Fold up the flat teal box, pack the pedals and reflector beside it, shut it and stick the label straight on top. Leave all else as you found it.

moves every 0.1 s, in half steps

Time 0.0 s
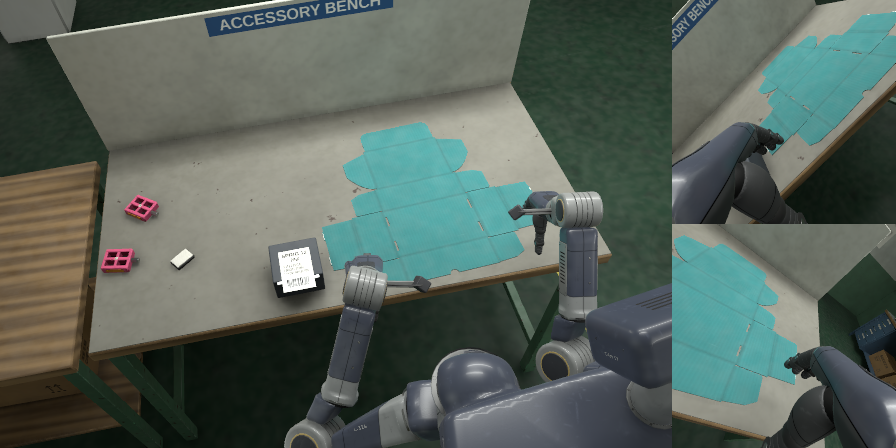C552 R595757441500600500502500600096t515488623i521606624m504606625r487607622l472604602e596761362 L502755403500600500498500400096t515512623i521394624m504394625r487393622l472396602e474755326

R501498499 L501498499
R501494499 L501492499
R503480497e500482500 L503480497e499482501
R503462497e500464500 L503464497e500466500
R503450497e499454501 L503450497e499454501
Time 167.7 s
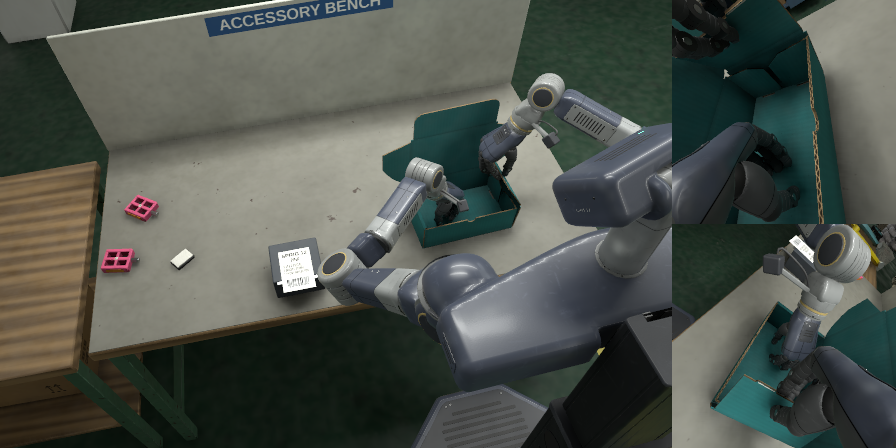C552 R583755482520598503403520484004t514533625i520551625m505553624r488554622l472558611e662719453 L552787474489599490425485435024t515473624i521434624m504433625r488433621l472431609e488743405

Rt500496499i500509500m500507500r500507500l500507499 Li500475502
Rt501488499i500518500m500514501r500513500l501517498
Rt501481499i500520500m499522501r500521500l500517499 Lm499500501
Rt500484500i501521500l499517499 Li500476503
Rt500491500m499513500r500513500l500511499 Li500477503
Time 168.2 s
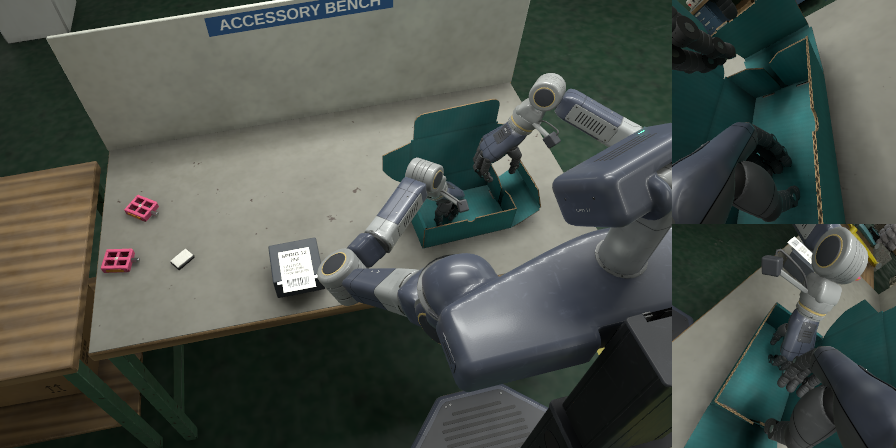C552 R583755482519598503403519485045t515516624i521575625m504576625r488576622l472578610e663719453 L552787474489599490425485435023t515473624i521434625m504434625r488433621l472431609e488743405

Rl500506499 Lm500499501
Ri500502500
R506492503497498506500 Li501476502m500498500
R517474508495498520500e529508486
R529464510496500531500e544518475 Lm500498500
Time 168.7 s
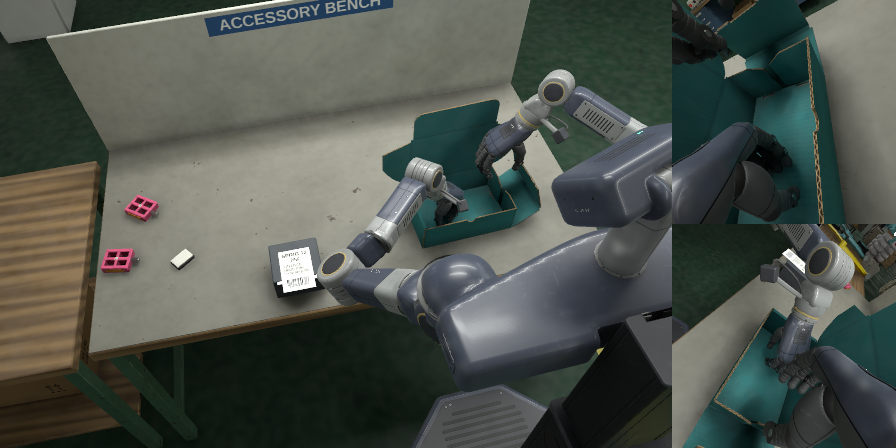C552 R585751483509600502402509484050t515514624i521579625m504579625r488580622l473582609e665720451 L552787474489599490425486435024t515473624i521434625m504433625r488433621l472431609e488743405

R537464510495502536500
R549474509495500536500
R560490509493500534500
R570504509493500534500
R581516509493500534500e536552443 Li500475501m501500500
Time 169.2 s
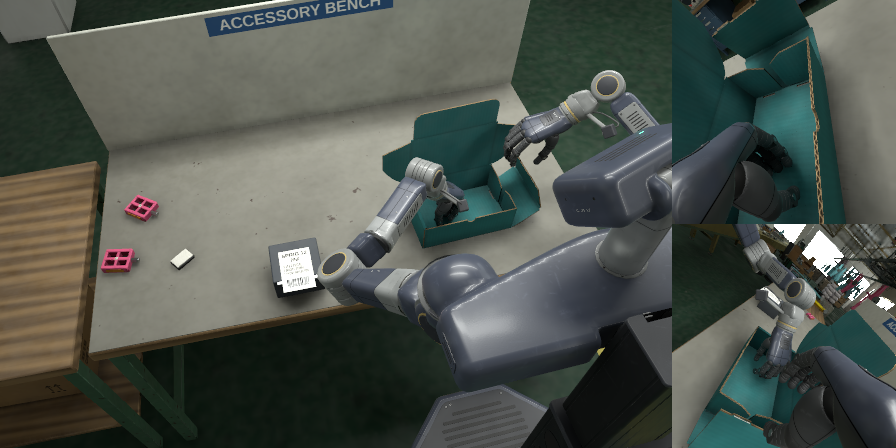C552 R600747485476597497404475485050t515514624i521579625m504579625r488580622l473582609e677732440 L552787474489599490425485435024t515473624i521434625m504433625r488433621l472431609e488743405

R587522509493500534500e530548443
R587526509493500534500e519544450
R578532509495500536500e508542459
R564544507494498533500e498538466
R548558506494498533500e489534476
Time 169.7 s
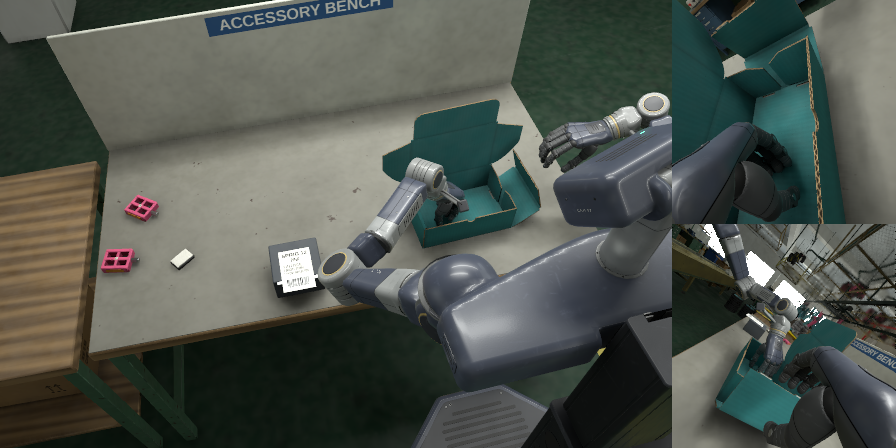C552 R618754487448585492416447486050t515514624i521579625m504579625r488580622l473582609e681744427 L552787474489599490426485435024t515473624i521434625m505433625r488433621l472431609e488743405

R533568506494500530500
R513574504496500526500 Lm499500500
R490572499495500520500
R481556497498500511500 Lm499500501
R487528499499500504500
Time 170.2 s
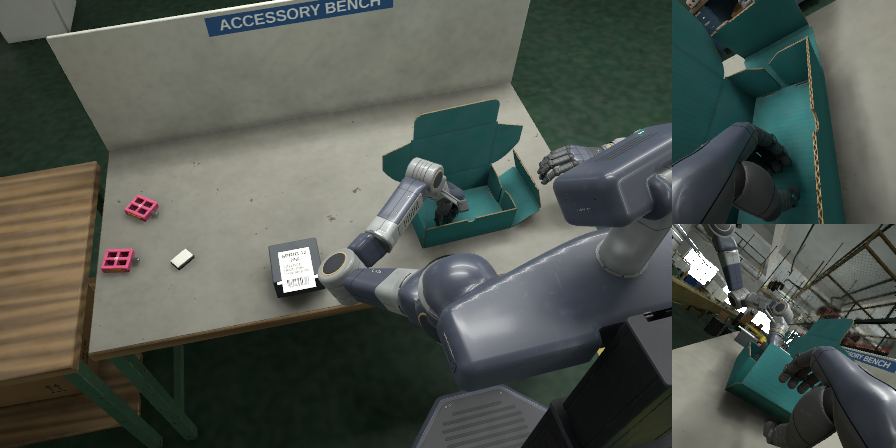C552 R620772487430570489430429489050t515514624i521579625m504579625r488580622l473582609e675752424 L552787474489599490425485435024t515473624i521434624m504434625r488433621l472431609e488743405

Li501476503
Lm500499501
R500500500 Li501477503
R490502499
R470508494500500503500 Li501476502
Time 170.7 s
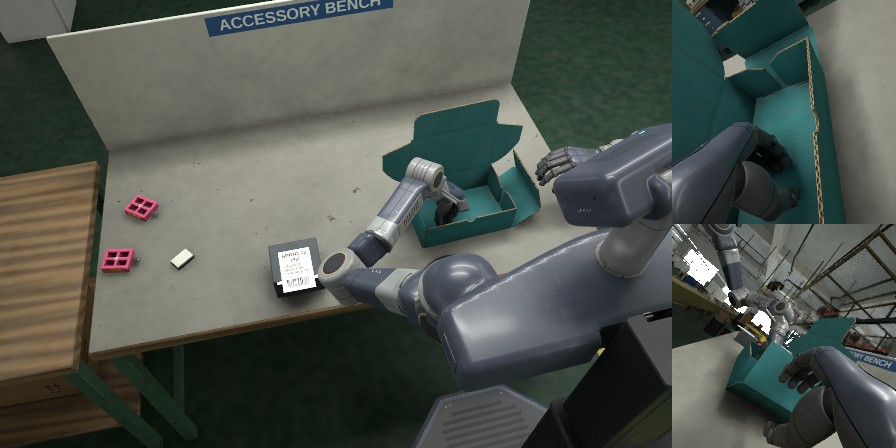C552 R619772486430570489430429489050t515514624i521579625m504579625r488580622l473582609e674753424 L552787474489599490425485435024t515473624i521434625m504434625r488433621l472431609e488742405

R453510489e490514491
R447506490501500499500
R448500488500500497500 Lm500498500
R447496487500500497500
R446492488501500496500 Li501475501
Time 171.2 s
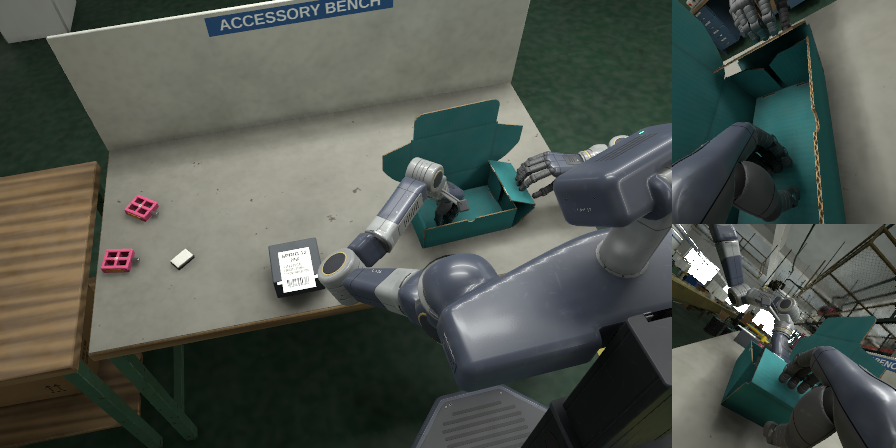C552 R604773483431571489430430489050t515514624i521579625m504579625r488580622l473582609e671757422 L552787474489599490426485435024t515473624i521434625m504433625r488433621l472431609e488742405

R446492488500500494500
R448494488501500493500m500500501
R448494488501500490500e497500503
R451498491504496484500t500503500i500499500r500495500l500494500 Lm500500501
R459504492506492476500t500508500i500497500m500499500
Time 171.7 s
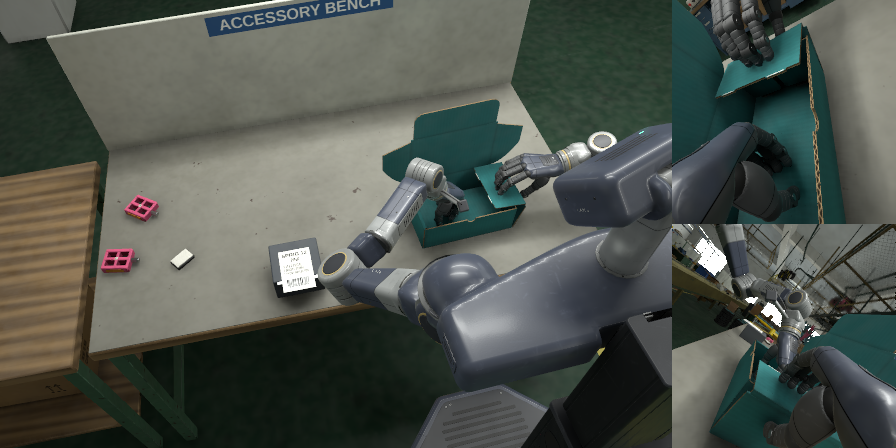C552 R591772480439579489423438486050t515514624i521579625m504580626r488578622l473579609e669757422 L552787474489599490426485435024t515473624i521434624m504432625r488433621l472431609e488742405

R469510493507490469500t500509499i500496500m500498499 Li500476502
R480512495506488467500r500497499 Li500477503
R490516499503490473500t501505499i500495499m500497499r500497499l500498500
R496518499499492477500m500498500 Lm501500502
R499518499498494485500t500504500i500496500m500498500l500498500
